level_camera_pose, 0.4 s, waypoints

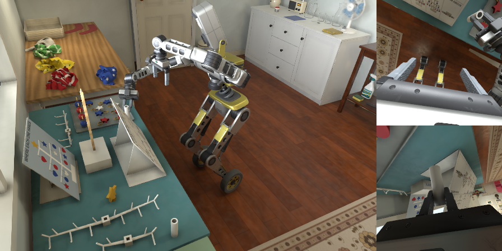R -347 897 1413, -5 62 -78, 100 0 -6, 25. L -136 691 1414, 0 100 0, -59 0 80, 110. Base. Camera 1026, 1 58 82, 100 -2 0
R413724603495562422600500494025 L466673604500600500441500580110 B500500500

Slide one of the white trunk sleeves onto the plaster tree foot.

R415687614499562421600500499000
